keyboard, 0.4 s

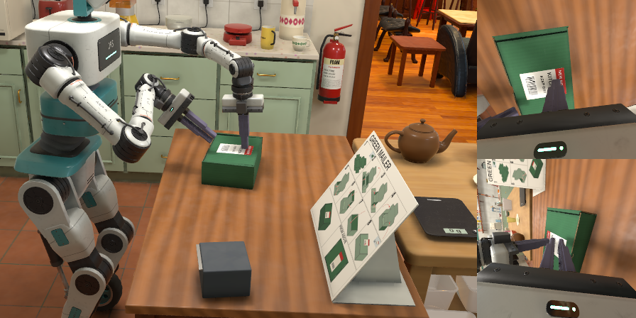R -57 682 1672, 80 59 -11, -58 81 9, 10. L 56 715 1698, 10 100 -2, 99 -10 -14, 0. Base. Camera 1614, 2 41 91, 100 -5 0

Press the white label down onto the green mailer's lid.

R> r20 s94 i3 j18 z54 L> a32 f14 w5 j3
